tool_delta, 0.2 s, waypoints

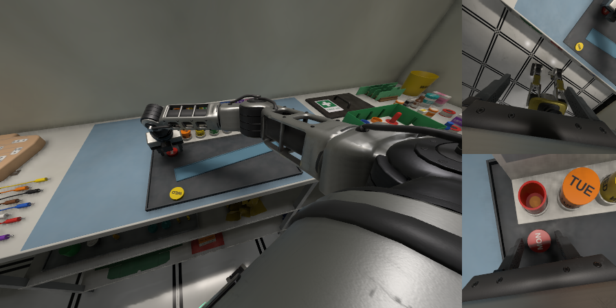R -241 440 447, -12 94 32, 94 0 34, 62. L -282 88 40, 0 100 0, 80 0 60, 110. Base. Head -37 46. Camera 462, 0 72 70, 100 0 0

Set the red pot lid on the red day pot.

R500500500500500500478 B500500500 E500500
